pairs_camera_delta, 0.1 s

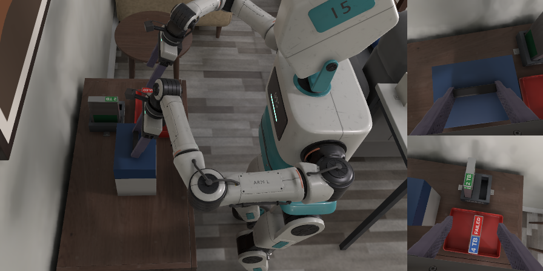R -180 -209 1331, -46 55 70, -7 -81 59, 90. L -211 21 1228, -44 55 71, -7 -81 59, 79. Base. Camera 1206, 9 -59 -80

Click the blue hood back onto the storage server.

R: position x=-2 y=+1 z=+1 rotation rx=-0.1 ry=+0.2 rz=-0.1 | L: position x=-2 y=+18 z=+23 rotation rx=-0.1 ry=+1.0 rz=-0.7 grip=-10 | base forward=+0 left=+0 turn_left=+0.0
